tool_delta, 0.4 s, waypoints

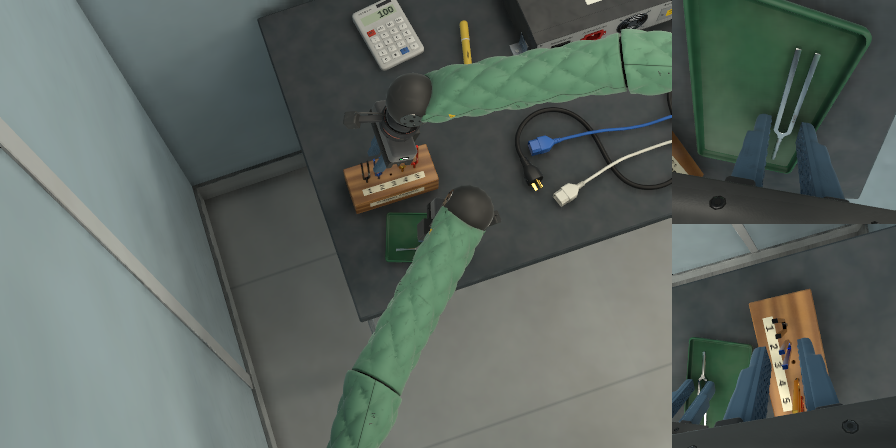R -57 1613 684, -32 94 -10, -29 0 96, 24. L 28 1735 550, -34 94 0, 1 0 -100, 23. Camera 1757, -8 94 33, 100 8 0

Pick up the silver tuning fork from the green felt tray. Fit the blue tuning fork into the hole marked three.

R498500506500500500500 L500499502500500500500
